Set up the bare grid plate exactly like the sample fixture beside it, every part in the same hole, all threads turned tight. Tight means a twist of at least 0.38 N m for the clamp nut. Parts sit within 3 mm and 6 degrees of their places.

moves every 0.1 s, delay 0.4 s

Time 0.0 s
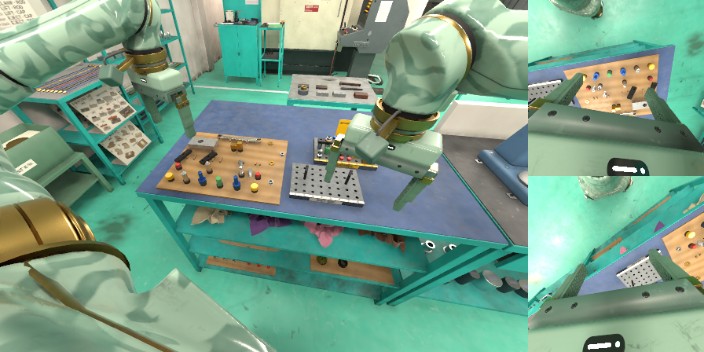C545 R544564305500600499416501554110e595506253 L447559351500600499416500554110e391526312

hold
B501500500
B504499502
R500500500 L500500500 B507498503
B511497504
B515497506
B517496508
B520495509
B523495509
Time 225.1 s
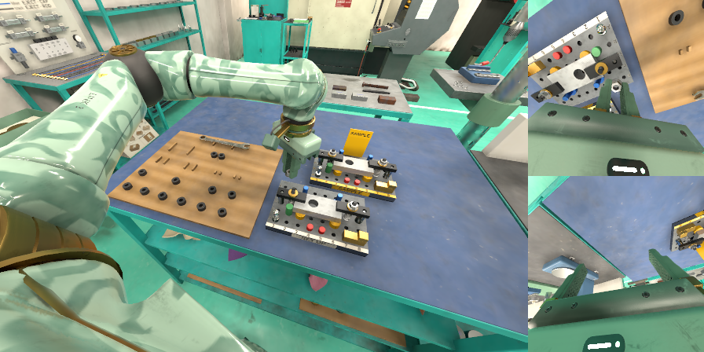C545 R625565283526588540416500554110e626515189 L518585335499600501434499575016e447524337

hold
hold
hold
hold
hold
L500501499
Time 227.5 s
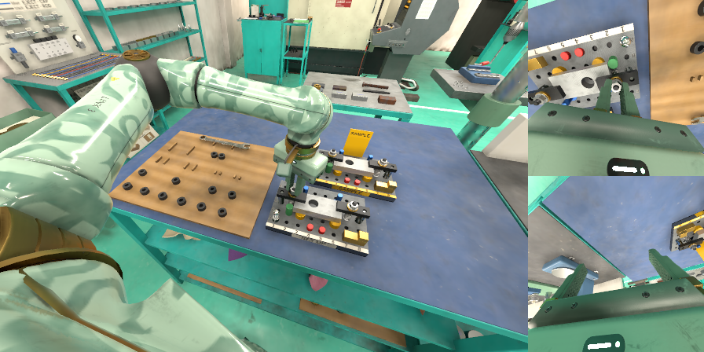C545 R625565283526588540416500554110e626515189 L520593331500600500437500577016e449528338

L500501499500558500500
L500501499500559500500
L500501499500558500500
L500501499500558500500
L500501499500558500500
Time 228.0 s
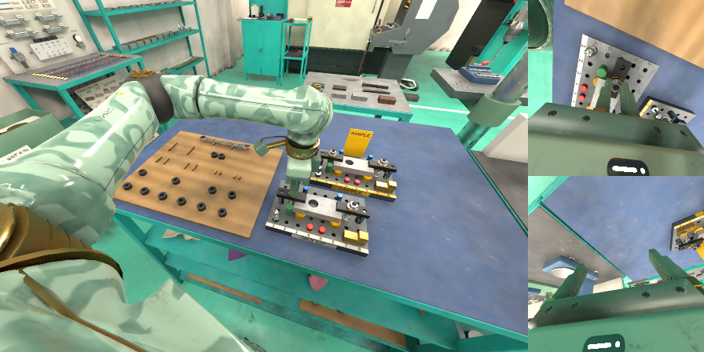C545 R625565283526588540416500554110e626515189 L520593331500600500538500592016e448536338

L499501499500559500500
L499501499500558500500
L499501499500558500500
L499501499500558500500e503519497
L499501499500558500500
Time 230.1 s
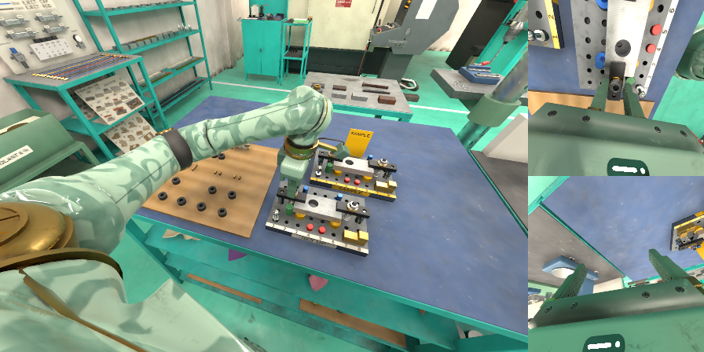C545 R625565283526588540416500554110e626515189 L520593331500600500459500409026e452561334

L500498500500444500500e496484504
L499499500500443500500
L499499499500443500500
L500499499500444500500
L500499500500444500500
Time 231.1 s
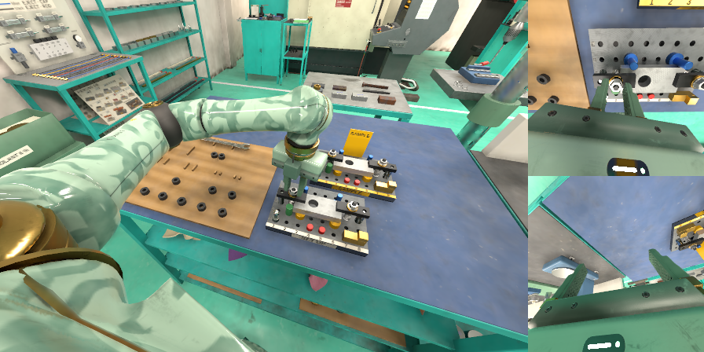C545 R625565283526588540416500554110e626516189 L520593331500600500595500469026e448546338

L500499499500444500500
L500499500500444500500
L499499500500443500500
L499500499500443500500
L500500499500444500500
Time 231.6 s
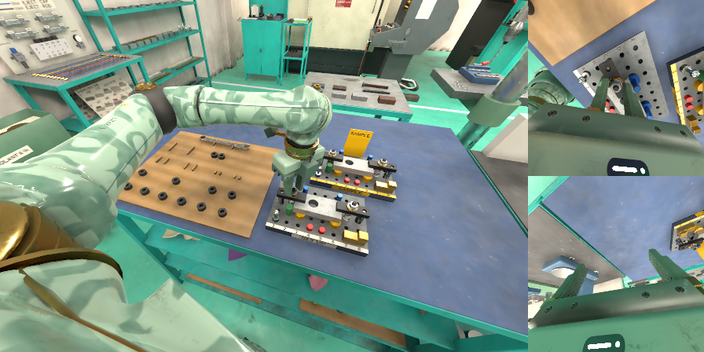C545 R625565283526588540416500554110e626515189 L520593331500600500572500570026e448537338

L500499500500443500500
L500499500500443500500e501488499
L499499499500444500500
L499499499500444499500
L500499499500444499500
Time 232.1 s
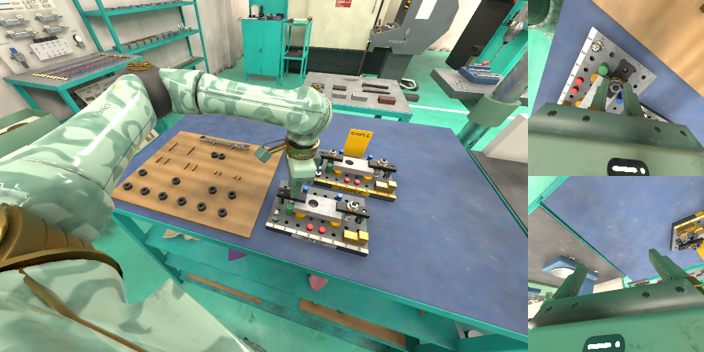C545 R625565283526588540416500554110e626516189 L520593331499600500471499596026e449528338

L500499500500443500500
L500499500500456500500
L500500500500479500500
hold
hold
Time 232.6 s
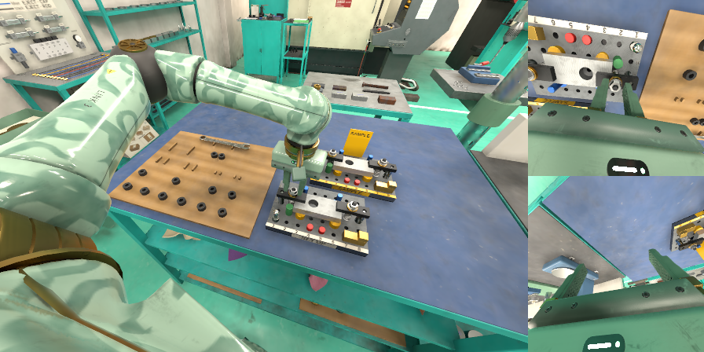C545 R625565283526588540416500554110e626515189 L520593331500600500402500519026e450521337

hold
L499499499500500500474
hold
hold
hold
L499500500500514500500
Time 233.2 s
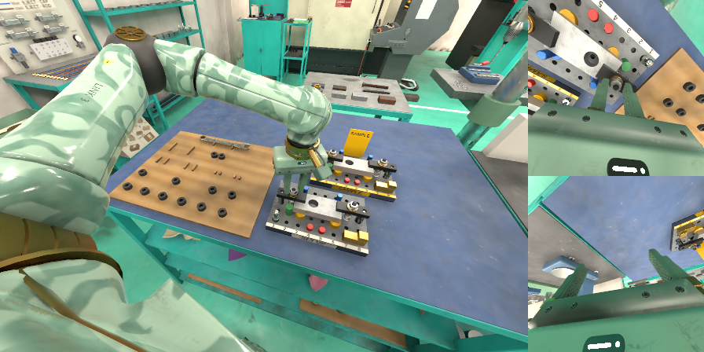C545 R625565283526588540416500554110e626515189 L520593331499600500401499490026e450519336

L499500500500536500500
L499500500500551500500
L499500500500556500500
L499500500500556500500
L499500500500557500500
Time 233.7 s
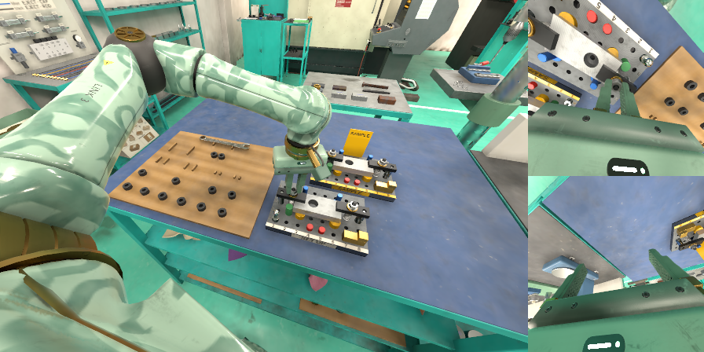C545 R625565283526588540416500554110e626515189 L520593331500600500400500506016e450521337

L499500500500556500500
L499500500500556500500
L499500500500556500500
L499500500500556500500
L499500500500557500500
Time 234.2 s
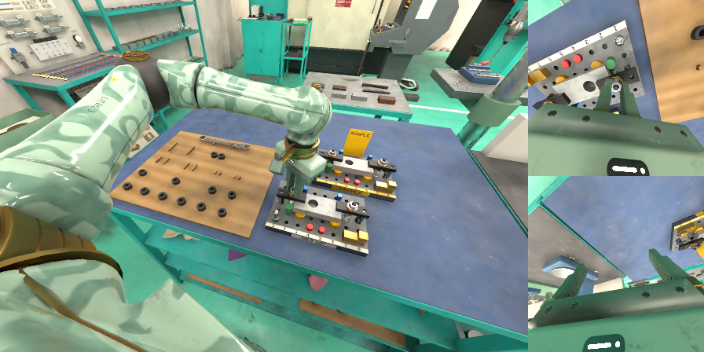C545 R625565283526588540416500554110e626515189 L520593331500600500457500590016e448530338

L499500500501556500500
L499500500500556500500
L499500500500556500500
L499500500500556500500e500518499
L499500500500556500500
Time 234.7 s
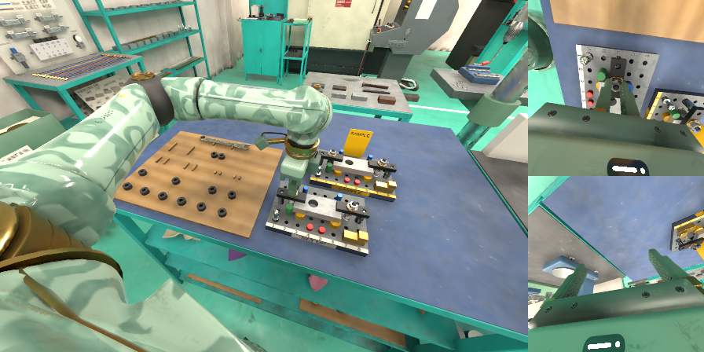C545 R625565283526588540416500554110e626515189 L520593331500600500560500580016e448537338

L499500500500556499500
L499500500500557499500
L499500500501556500500
L499500500501556500500
L500500500500556500500e503519496
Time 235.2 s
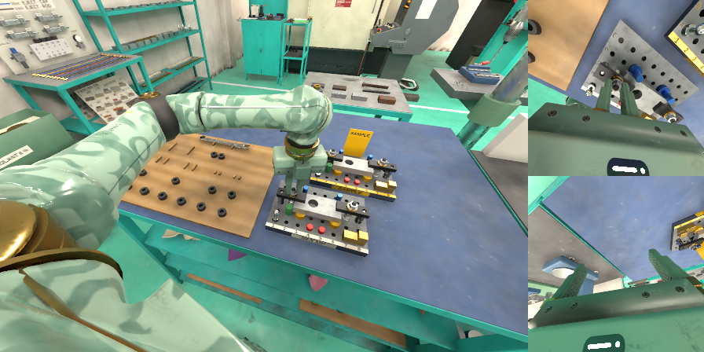C545 R625565283526588540416500554110e626515189 L520593331500600500599500485016e448546338

L499500500500556500500
L499500500500556499500
L499500500500557499500
L500500500500543500500
L500500500500520500500
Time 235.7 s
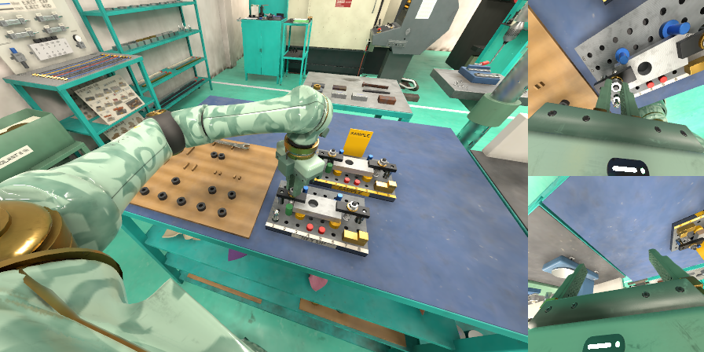C545 R625565283526588540416500554110e626515189 L520593331500600500533500406016e450555336

hold
hold
L499500500500500500510
hold
L500500499500495500500
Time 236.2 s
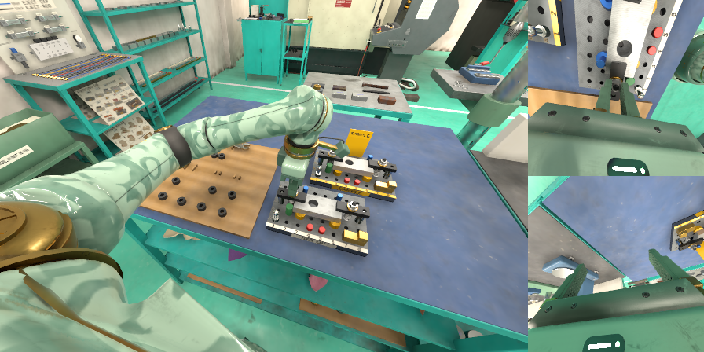C545 R625565283526588540416500554110e626515189 L520593331500600500462500407016e451560335

L500499499500475500500e499495502
L500498499500454500500
L500498500500445500500
L500499500500444500500
L499499499500444500500e496486503
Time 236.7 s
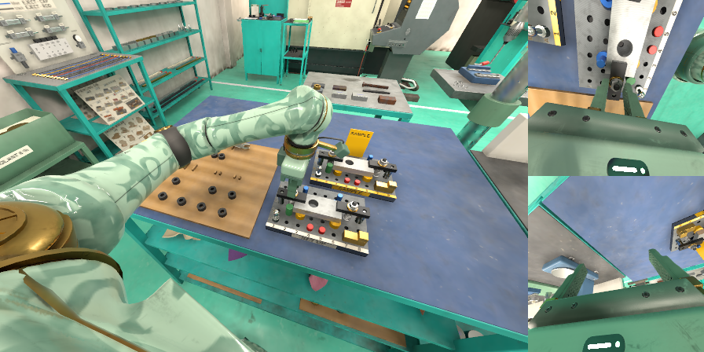C545 R625565283526588540416500554110e626516189 L520593331500600500470500405026e451559335

L499499500500443500500
L500499500500443500500
L500499500500444500500
L500499500500443500500
L500499499500443500500
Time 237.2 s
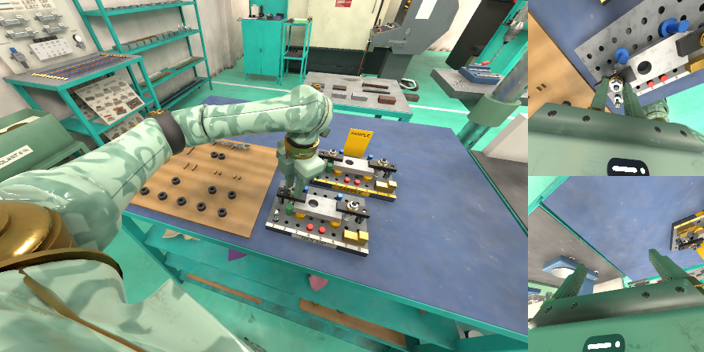C545 R625565283526588540416500554110e626515189 L520593331500600500576500435026e449550337

L499499499500444500500
L499499500500444500500e499488501
L500500500500443500500
L500500499500443500500
L499499499500444500500
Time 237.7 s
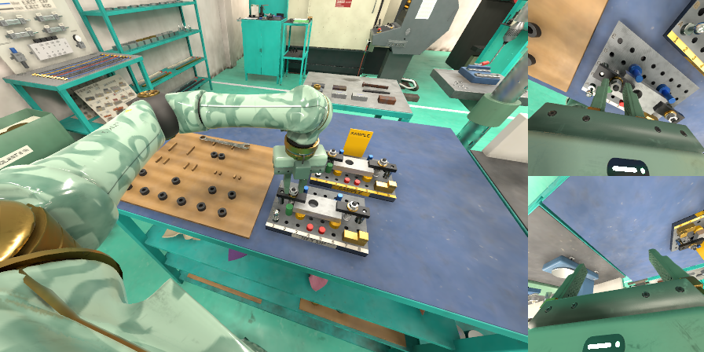C545 R625565283526588540416500554110e626515189 L520593331500600500596500526026e448540338

L499499499500444500500
L500499500500444500500
L500499500500443500500
L500499499500443500500
L500499499500444500500
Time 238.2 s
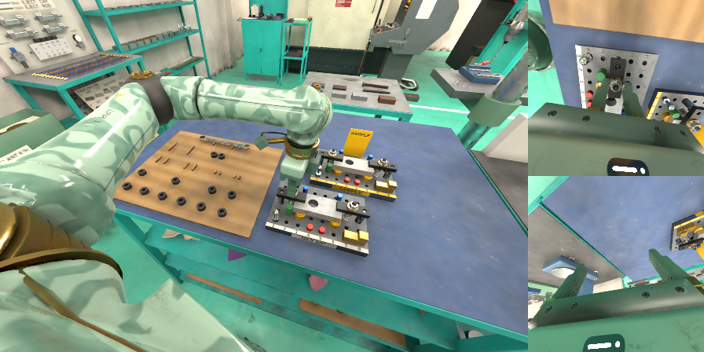C545 R625565283526588540416500554110e626515189 L519593331500600500521500598026e448532338

L499499500500444499500
L499499500500443499500
L499500500500444500500
L500500500500447500500e502490498
L500499499500467500500
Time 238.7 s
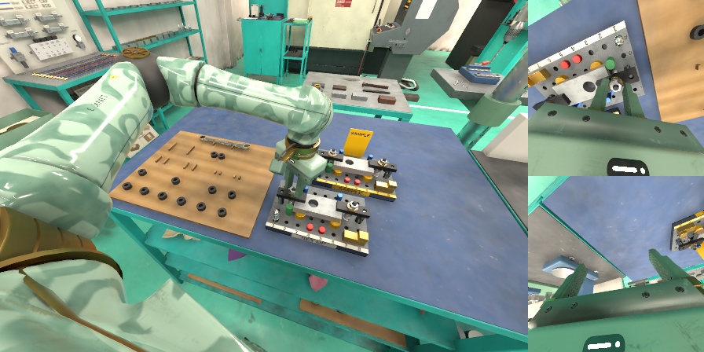C545 R625565283526588540416500554110e626515189 L520592331499600500423499564026e449523337

hold
L500499500500499500500
hold
L500499500500500500474
hold
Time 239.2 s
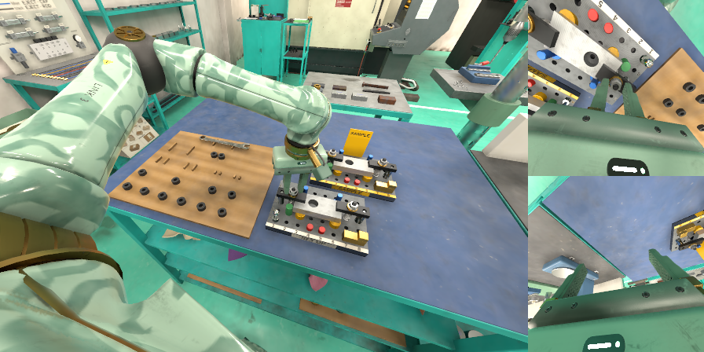C545 R625565283526588540416500554110e626515189 L519593331499600500401499486026e450519336

hold
hold
L499500499500505500500
L499500499500525500500
L499500499500546500500
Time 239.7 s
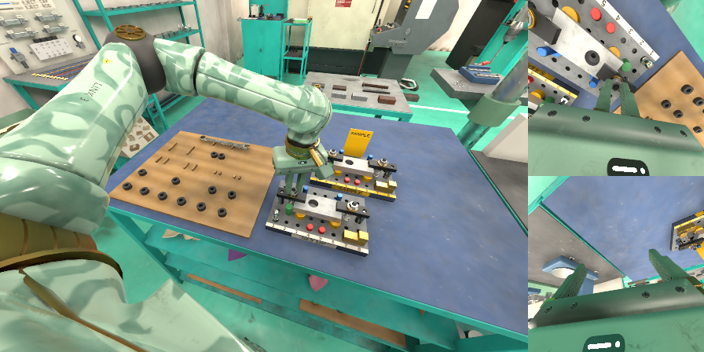C545 R625565283526588540416500554110e626515189 L520593331499600500401499485016e451519336

L499500499500555500500
L499500499500556500500
L499500499500556500500
L499500499500557500500
L498500499500557500500
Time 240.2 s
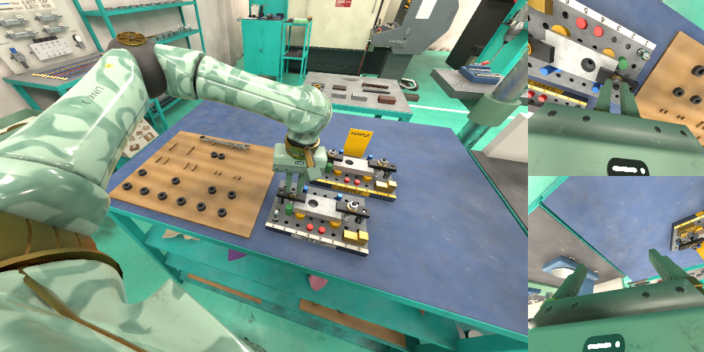C545 R625565283526588540416500554110e626515189 L520593331499600500405499533016e449523337

L498500500500557500500
L498500500500557501500
L498500500500557501500
L498500500500556500500
L498500500500556500500
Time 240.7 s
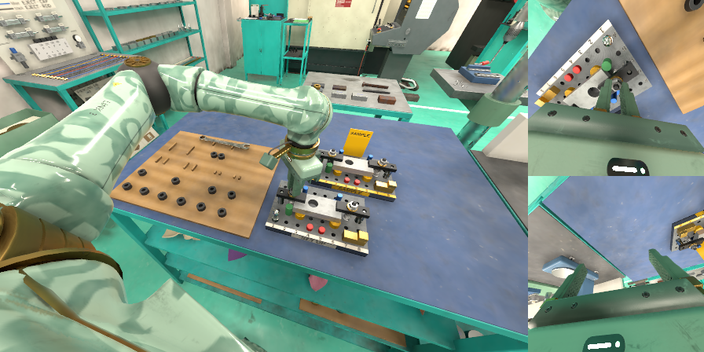C545 R625565283526588540416500554110e625515189 L520593331500600500485500599016e448532338

L498500501500557500500
L499500501501557500500
L499500501501556500500
L499500501501557500500
L499500501501557500500
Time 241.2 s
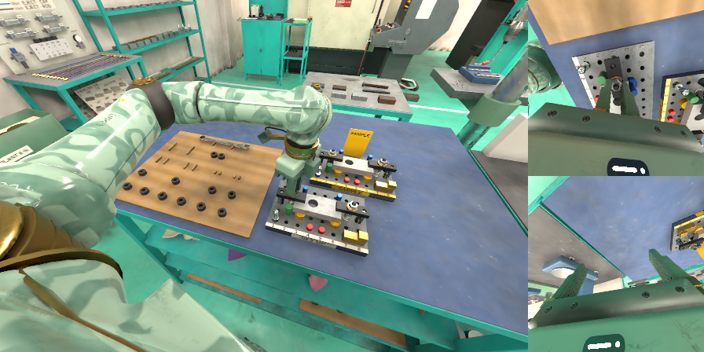C545 R625565283526588540416500554110e626515189 L520593330500600500581500559016e448540338

L499500501500556500500e502519497
L499500501500557500500
L500500501500557499500
L500500500500556499500
L500500500500557499500
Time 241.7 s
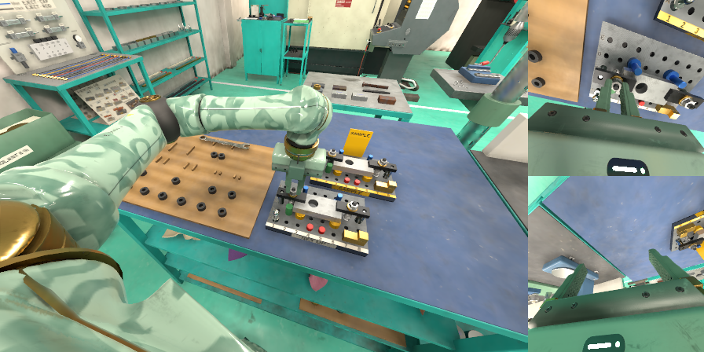C545 R625565283526588540416500554110e626515189 L520593331500600500590500456016e449548337

L500500500500557499500
L500500500500552499500e504519495
L500500500500532499500
L500500500500511499500
hold
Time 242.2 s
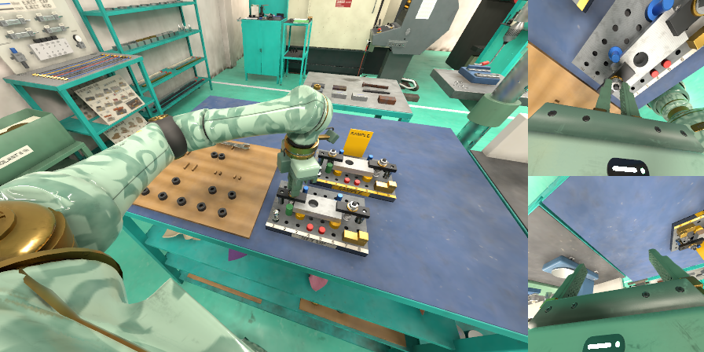C545 R625565283526588540416500554110e626516189 L519593331500600499502499400016e450557335

hold
L500500500500500500510
hold
hold
hold
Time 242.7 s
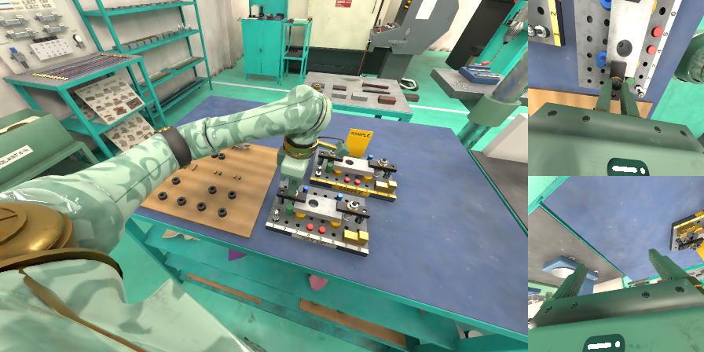C545 R625565283526588540416500554110e626515189 L520593331500600499463499407016e451560334

L500499499500496500500
L499499499500476500500
L499498499500454500500
L500498500500445500500
L500499500500443500500e497484504
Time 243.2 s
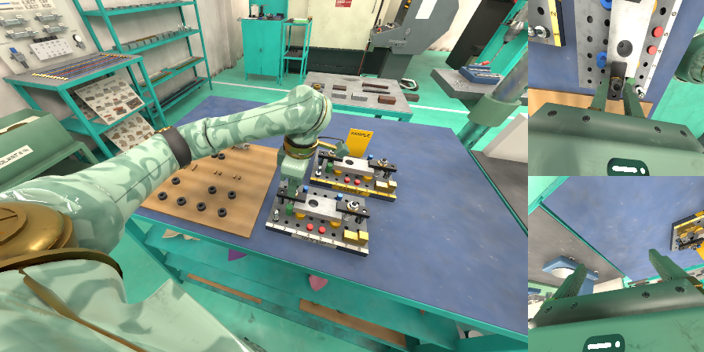C545 R625565283526588540416500554110e626515189 L520593331500600499465499406026e451560334

L500499500500443500500
L499499500500444500500
L499499500500444500500
L500499499500444500500
L500499499500444500500e499487501
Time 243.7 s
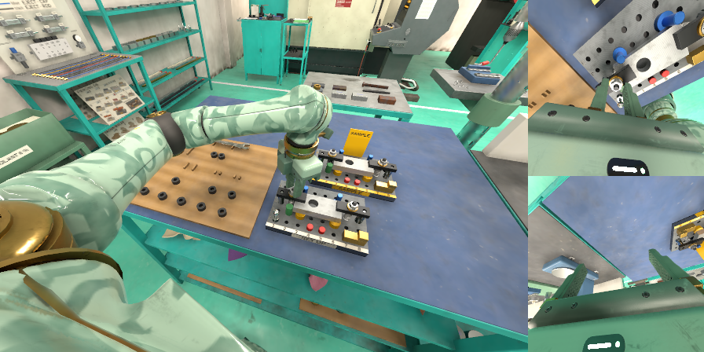C545 R625565283526588540416500554110e626515189 L520593331500600500560500420026e449551337

L500499500500443500500
L499499500500443500500
L499500500500443500500
L500499500500444500500
L500499500500444500500
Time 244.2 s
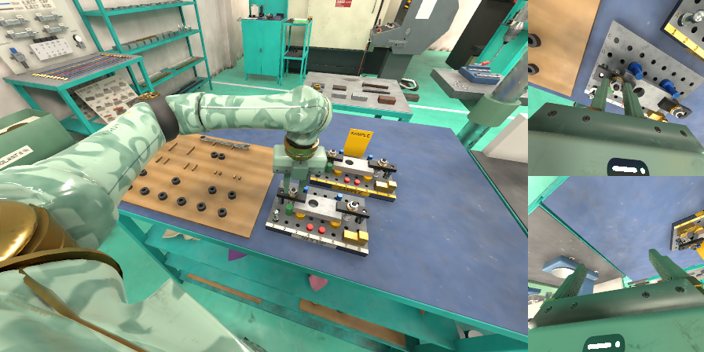C545 R625565283526588540416500554110e626516189 L520593331500600500599500516026e448543338

L500499499500443500500
L499499499500443500500
L499499499500444500500
L500500499500443499500e502488499
L500500500500444499500
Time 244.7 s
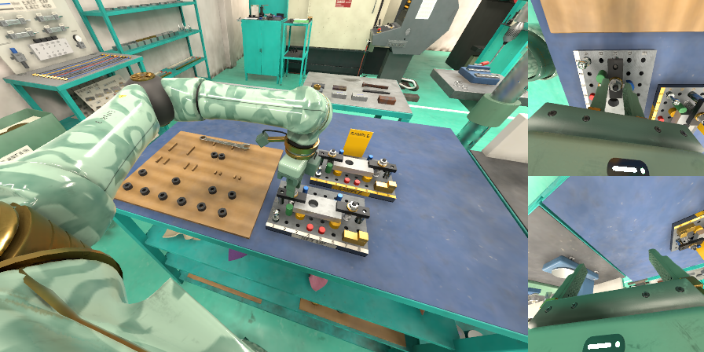C545 R625565283526588540416500554110e626516189 L520593331499600501521500598026e448534338

L499499500500444500500
L499499500500443500500
L500499499500443500500
L500499499500443499500
L500499500500448499500
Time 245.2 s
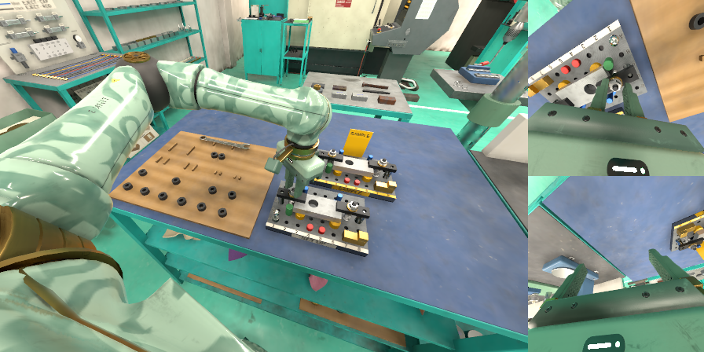C545 R625565283526588540416500554110e626516189 L519593331499600500430499572026e449526338

L499499500500468500500
L499499500500489500500
hold
hold
L500500499500501500474
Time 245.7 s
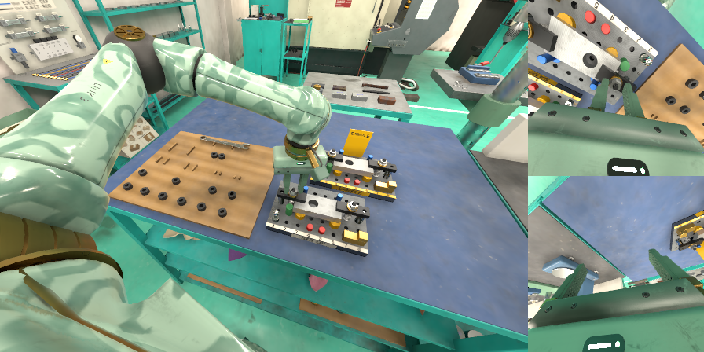C545 R625565283526588540416500554110e626516189 L520593331500600500401500486026e451518336

hold
hold
hold
L499500500500504500500
L499500500500522500500
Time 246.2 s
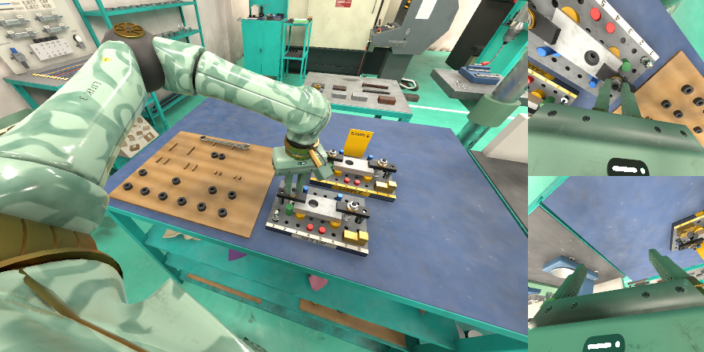C545 R625565283526588540416500554110e626516189 L520593331500600500401500486016e450518336

L499500500500542500500
L499500500500551501500
L499500499500552501500
L499500500500553500500
L498500500500553500500
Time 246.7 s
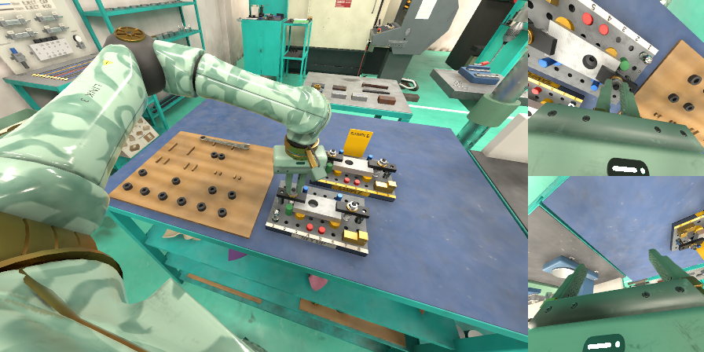C545 R625565283526588540416500554110e626516189 L520593331500600500402500519016e450521337

L498500500500552500500
L498500500500552501500
L498500500500553501500
L498500500500553500500
L498500500501552500500
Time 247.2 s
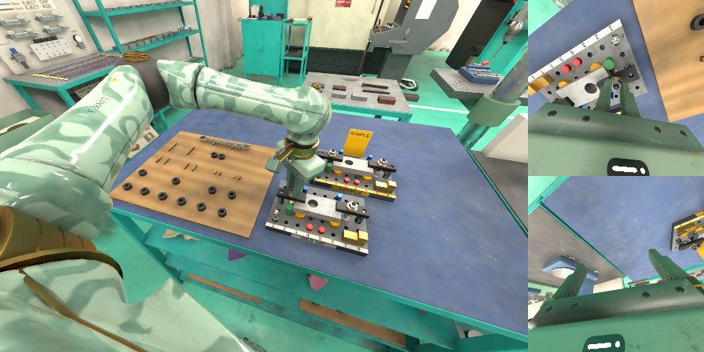C545 R625565283526588540416500554110e626516189 L520593331500600500473500596016e448529338

L498500500501552500500
L498500500500552500500e500517500
L498500501500552500500
L498500501501552500500
L499500501501552500500
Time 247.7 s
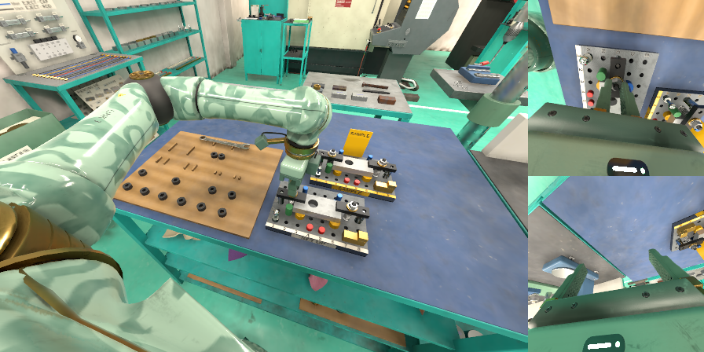C545 R625565283526588540416500554110e626515189 L520593331500600500568500573016e448536338

L499500501501553500500
L499500501501551500500
L499500501501541500500
L499500501500530500500
L499500501500525500500
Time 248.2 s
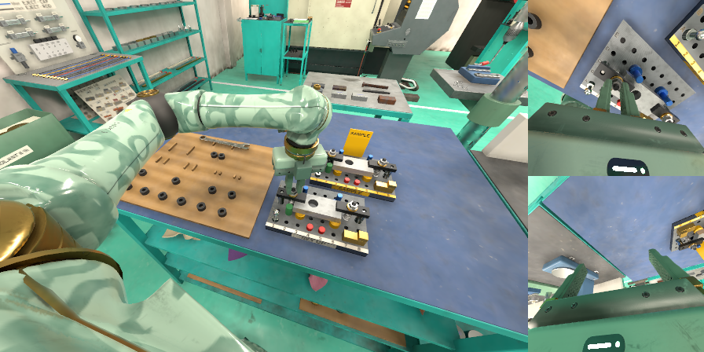C545 R625565283526588540416500554110e626515189 L520593331500600500600500492016e448544338

L499500501501524500500
L499500501501524500500
L499500501500524500500
L499500500500524500500
L499500500501524500500e502510498
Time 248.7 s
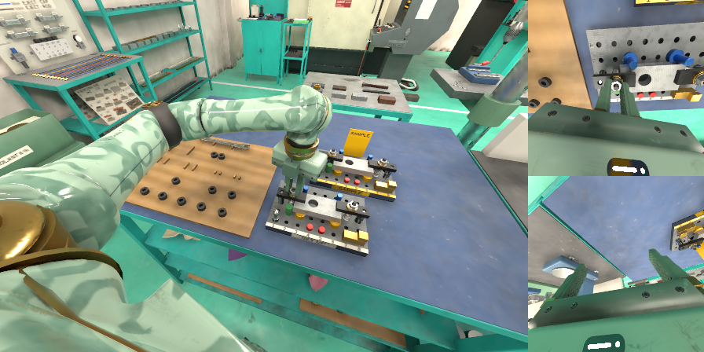C545 R625565283526588540416500554110e626515189 L520593331500600500578500437016e448548337

L499500500500524500500
L499500500500523500500
L500500500500515500500
hold
hold
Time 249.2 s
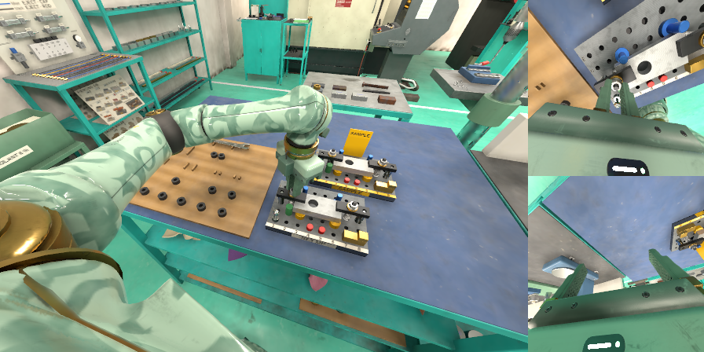C545 R625565283526588540416500554110e626515189 L519593331500600499544499410017e449553336

L500500500500501500517
hold
hold
hold
L499497500
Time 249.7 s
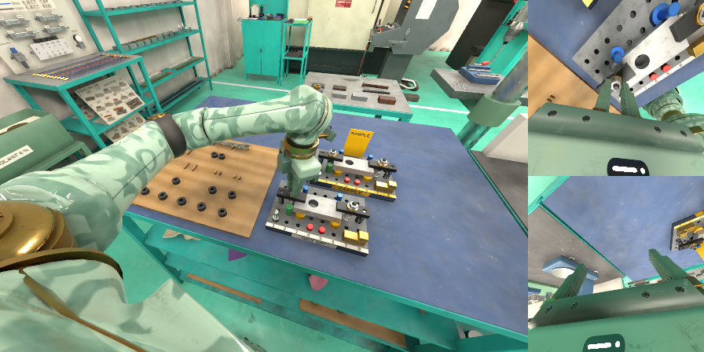C545 R625565283526588540416500554110e626515189 L520593331500600499532500405025e450554336

L498489501500499499500
L497482504500496499500
L493484509500483500500
L489490515500469501500
L487495517500463500500
L486497518500462500500
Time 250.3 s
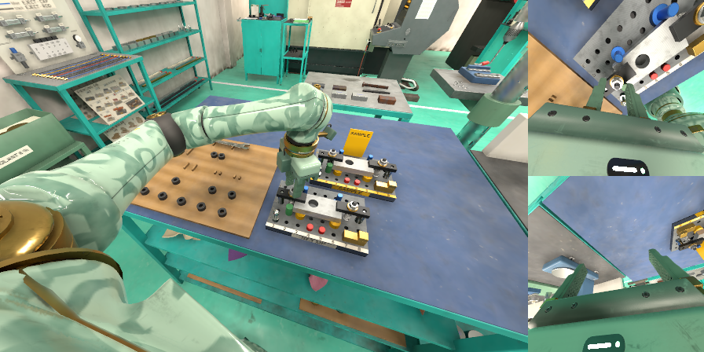C545 R625565283526588540416500554110e626515189 L519590331501600499532499405034e449551337

L486498518500463500500
L486498518500463500500
L486498517500463500500
L486498518500463500500
L487499518500463501500
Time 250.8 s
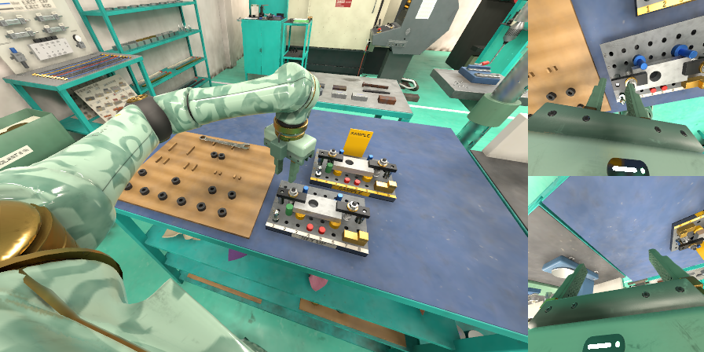C545 R625565283526588540416500554110e626515189 L513586340501600500581499441034e441543337

L487500518500463501500
L486500518500463500500
L486499518500462500500
L486499517501463500500
L486499517501463500500
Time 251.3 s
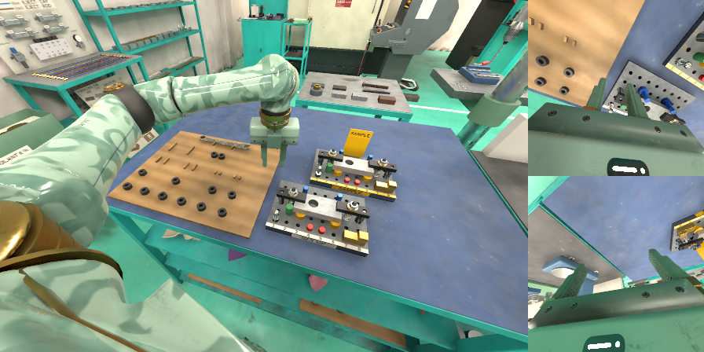C545 R625565283526588540416500554110e626515189 L506586350500600500600500509034e435538337

L487499518500463500500
L487499518500463500500
L486500518500463500500
L486499518500463500500
L486499517500463500500
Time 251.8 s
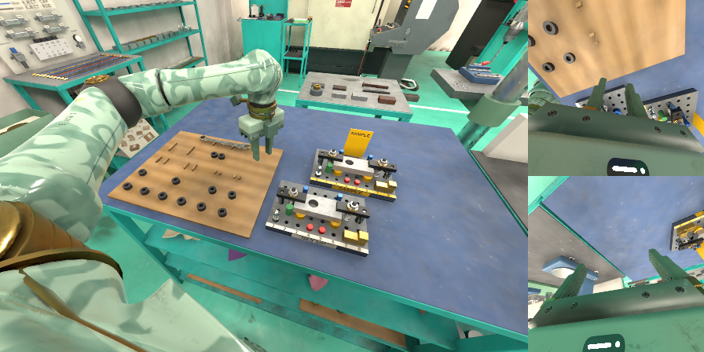C545 R625565283526588540416500554110e626515189 L498585360500600500568500573034e430535336

L486499517500463500500
L487500517500463500500
L487499518500463500500
L487499518500463501500
L486500518500463501500
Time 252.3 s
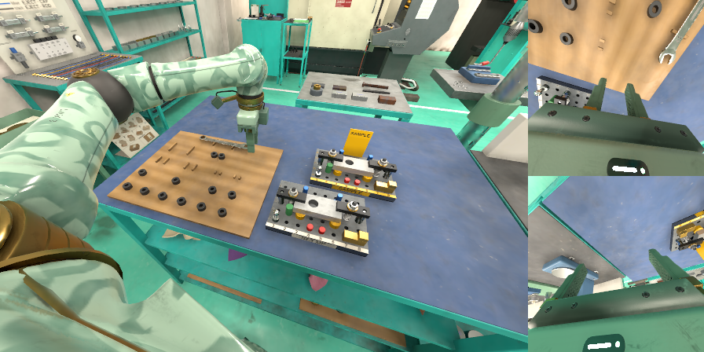C545 R625565283526588540416500554110e626515189 L490585370500600500503500600034e427532335

L487499517501463500500
L486499517501462500500
L486500518500463500500
L487500518500463500500
L487501517501463500500
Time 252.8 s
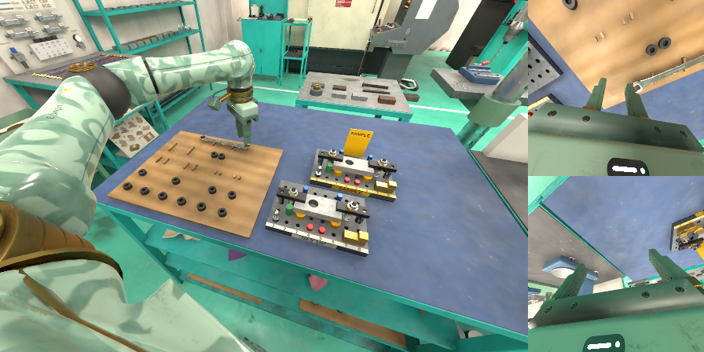C545 R625565283526588540416500554110e626515189 L483586381500600499436500577034e427530335

L487502517501463500500
L487504517500463500500
L487506517500463500500
L488509516501462500500
L489511515501463500500
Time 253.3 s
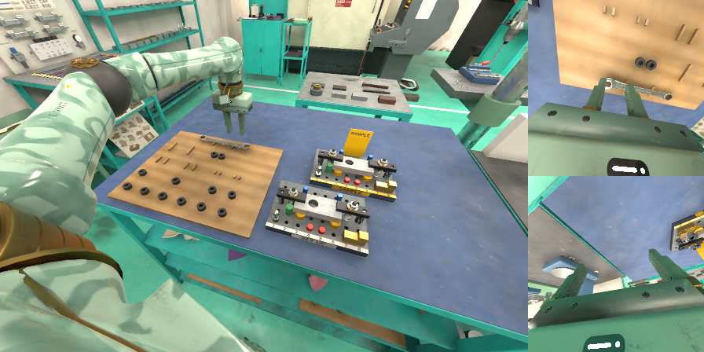C545 R625565283526588540416500554110e626515189 L475586391500600500400500508034e430529336

L490514513500463500500
L491517511500463500500
L494519508501463500500
L496519506501464500500e507504501
L497518504500471500500
